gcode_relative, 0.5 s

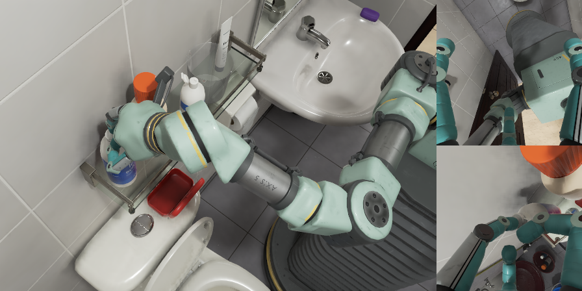R 508 -597 1321, 0 -72 -69, 0 69 -72, 13, tips 0 6 143, 16 9 109, -17 10 108. L 308 86 1505, 0 0 -100, 0 -100 0, 142, tips 0 82 147, 71 -41 147, -71 -41 147. Camera 727 -290 1955, -42 -20 -88, -59 80 10

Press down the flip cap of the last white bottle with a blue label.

T1 G91 G1 X-73.8 Y53.0 Z8.5 A0.2 B4.4 C4.7 S9.6
T1 M100 (thumb) 0.0 -5.2 2.4
T2 G91 G1 X-0.4 Y1.3 Z0.0
